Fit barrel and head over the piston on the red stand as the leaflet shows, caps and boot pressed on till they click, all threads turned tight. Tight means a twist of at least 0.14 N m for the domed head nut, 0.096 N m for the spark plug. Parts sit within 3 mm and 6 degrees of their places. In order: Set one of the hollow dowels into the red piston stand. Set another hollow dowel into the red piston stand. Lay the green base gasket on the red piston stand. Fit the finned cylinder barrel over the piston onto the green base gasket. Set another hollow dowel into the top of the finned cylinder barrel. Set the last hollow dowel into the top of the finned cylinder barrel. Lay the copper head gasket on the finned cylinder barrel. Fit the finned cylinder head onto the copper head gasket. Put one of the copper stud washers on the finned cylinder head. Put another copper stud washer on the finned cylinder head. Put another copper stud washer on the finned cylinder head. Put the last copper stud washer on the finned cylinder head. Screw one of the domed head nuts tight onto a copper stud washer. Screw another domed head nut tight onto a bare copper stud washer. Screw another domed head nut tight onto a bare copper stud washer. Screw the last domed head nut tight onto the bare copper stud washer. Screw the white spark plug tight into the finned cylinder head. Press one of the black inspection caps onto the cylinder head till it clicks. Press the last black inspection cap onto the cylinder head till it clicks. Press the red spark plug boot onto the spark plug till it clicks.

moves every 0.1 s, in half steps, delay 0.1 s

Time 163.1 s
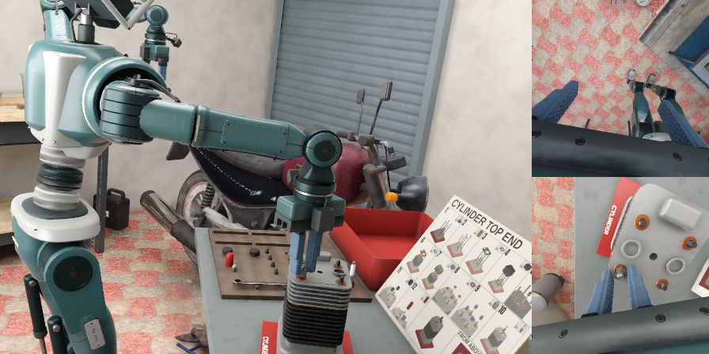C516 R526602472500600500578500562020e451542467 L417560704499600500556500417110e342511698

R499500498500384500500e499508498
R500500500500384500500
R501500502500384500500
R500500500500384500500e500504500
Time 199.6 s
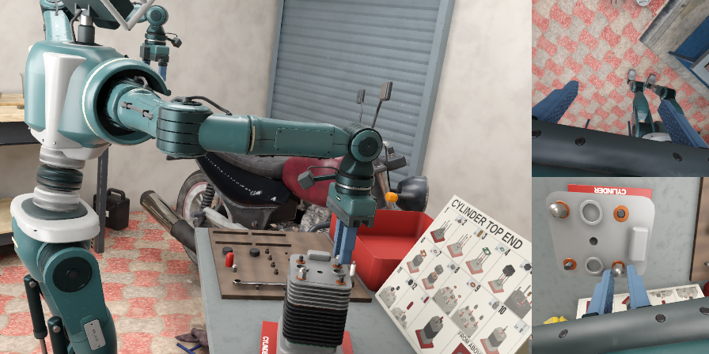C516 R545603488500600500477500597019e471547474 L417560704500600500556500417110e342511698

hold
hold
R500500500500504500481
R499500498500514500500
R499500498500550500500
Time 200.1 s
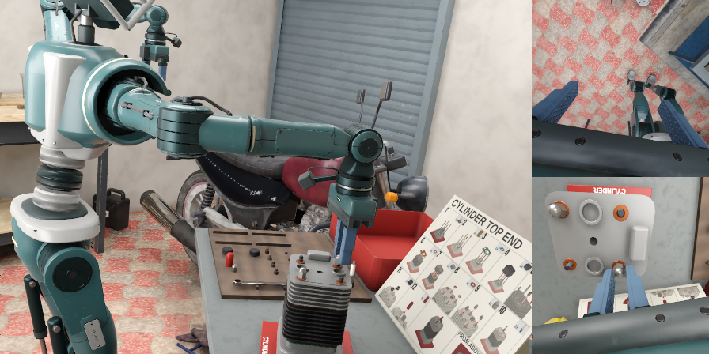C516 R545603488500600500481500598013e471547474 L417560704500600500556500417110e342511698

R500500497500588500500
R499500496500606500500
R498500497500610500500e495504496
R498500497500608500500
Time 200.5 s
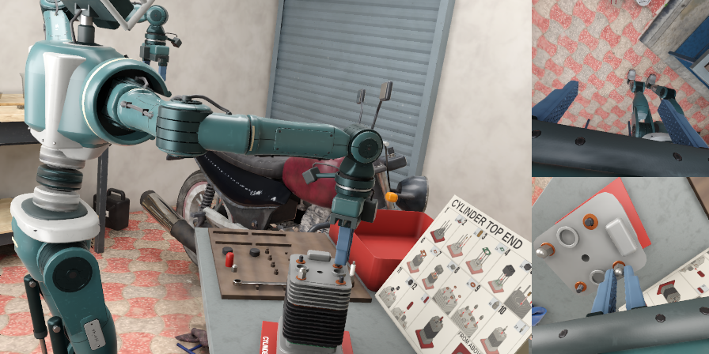C516 R545603487500600500552500585012e471547474 L417560704500600500556500417110e342511698

R496500498502608499500
R496500498502610499500
R494500499501608502500
R494500499501610502500
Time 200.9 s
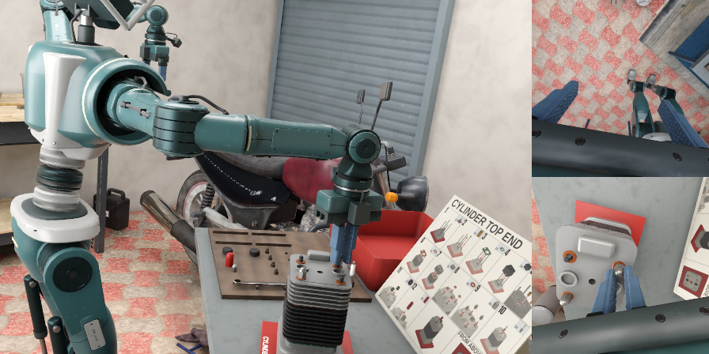C516 R544603487500600500598500520012e470546473 L417560704500600500556500417110e342511698

R494500502501602502500e498506497
R497500502500564500500
hold
hold
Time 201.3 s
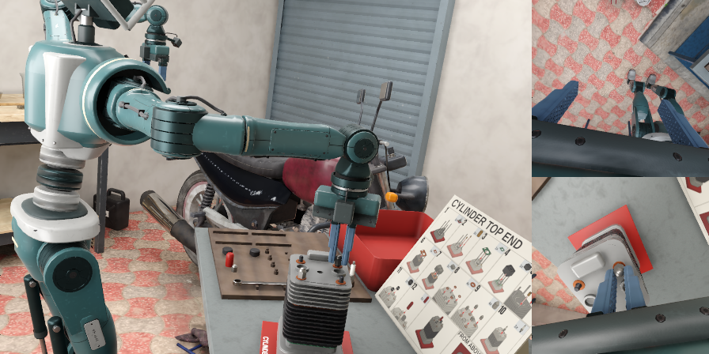C516 R544603487500600500596500472012e469547473 L417560704500600500556500417110e342511698

hold
R503500500500454500510
R504500502500406500507
R506500501500390500500
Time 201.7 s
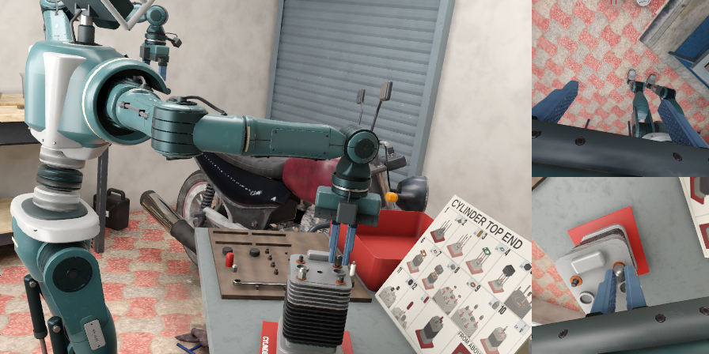C516 R544603487500600500600500505022e470547473 L417560704500600500556500417110e342511698

R506498501500390500500
R504500502500388500500
R504500502500388500500
R502500503500390500500
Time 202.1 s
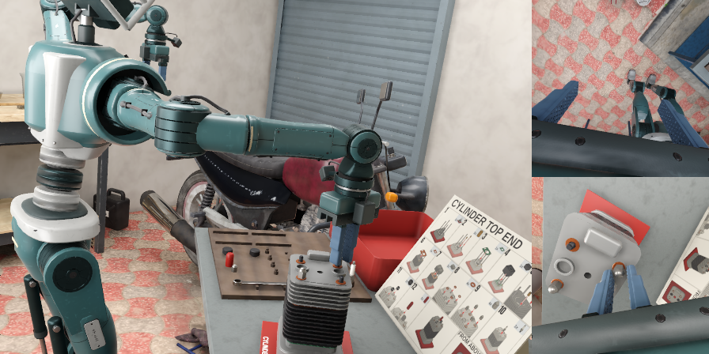C516 R545603487500600500570500571019e470547474 L417560704500600500556500417110e342511698

R504500505499390498500
R502500506499388498500e502506499
R501500504500396500500
R500500503500436500500
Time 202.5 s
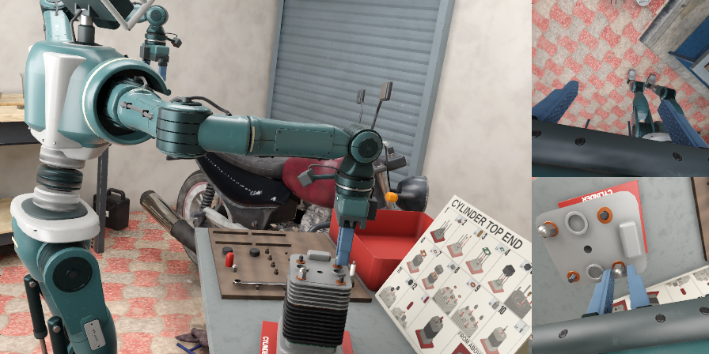C516 R545603488500600500486500599019e471547474 L417560704500600500556500417110e342511698

R498500501500478500500
hold
hold
R500500500500506500481
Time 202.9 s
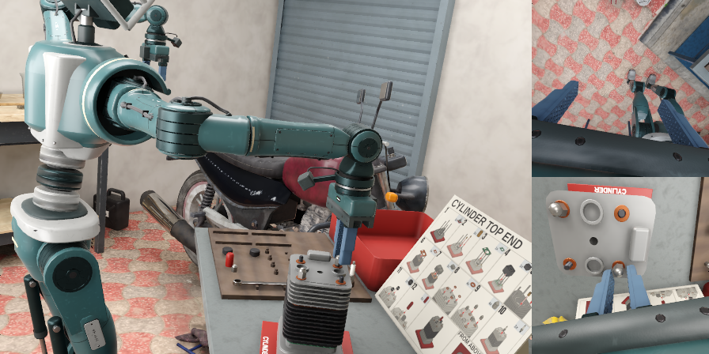C516 R545603489500600500476500597019e471547474 L417560704500600500556500417110e342511698

R502500499500516500500
R500500497500550500500
R500500497500588500500
R499500496500606500500
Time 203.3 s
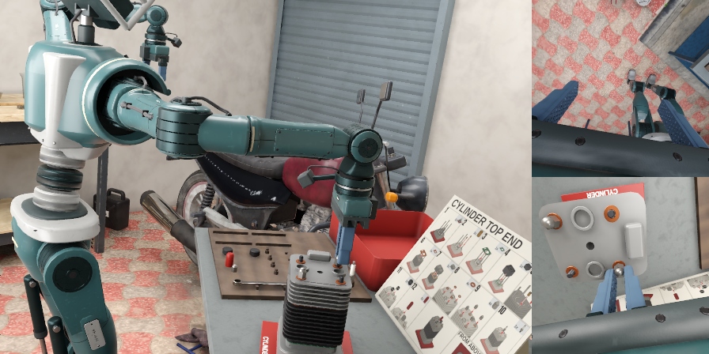C516 R545603488500600500503500600013e471547474 L417560704500600500556500417110e342511698

R498500497500608500500
R498500497501608502500
R496500498501608502500e495506496
R496500498500608500500
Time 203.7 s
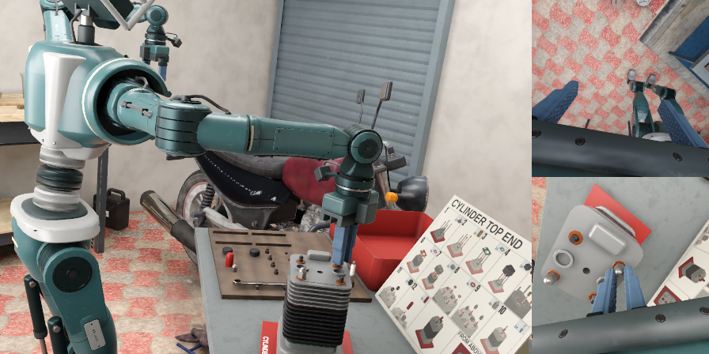C516 R545603487500600500582500558012e470547474 L417560704500600500556500417110e342511698

R494500499500610500500
R494500499500608500500
R496500501500600500500
R497500502500562500500
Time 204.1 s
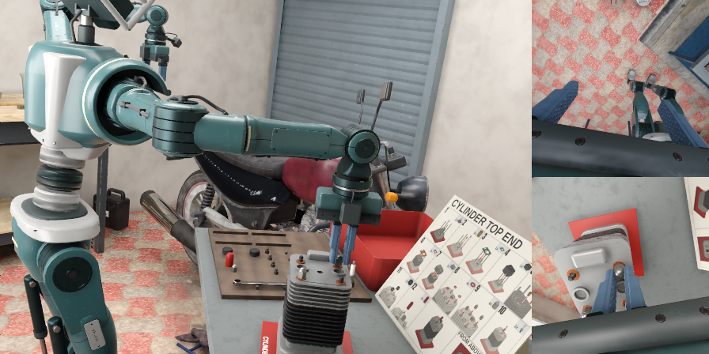C516 R544603487500600500598500481012e469546473 L417560704500600500556500417110e342511698

R498500501500522500500
hold
hold
R503500500500452500510
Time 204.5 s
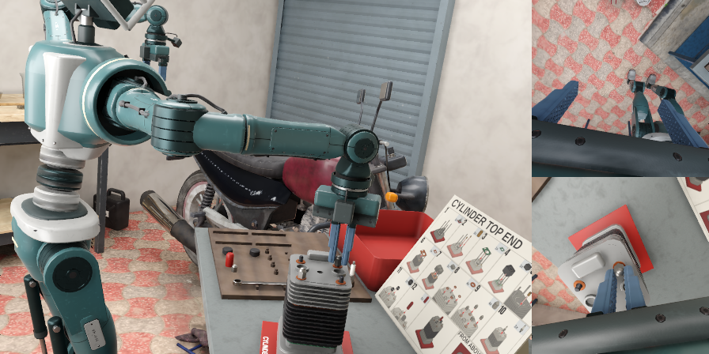C516 R543603487500600500596500472012e469546473 L417560704499600500556500417110e342511698

R506500501500406500507
R506500501500390500500
R504500502500390500500e503506500
R504500502500388500500
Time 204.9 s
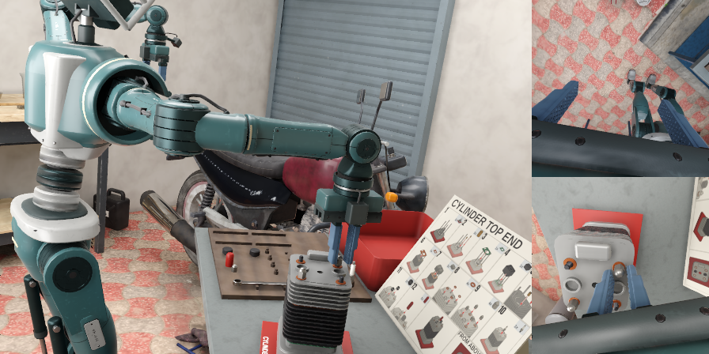C516 R544603487500600500589500546019e470547474 L417560704500600500556500417110e342511698

R505500504500390500500
R502502503500392500500
R502500503500390500500
R501500504499388498500
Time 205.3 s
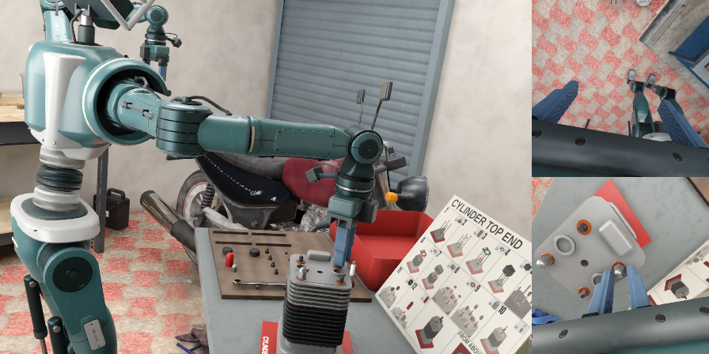C516 R545603488499600500525500597019e471547474 L417560704500600500556500417110e342511698

R499500506499398498500
R500500503500434500500
Re499506498
hold
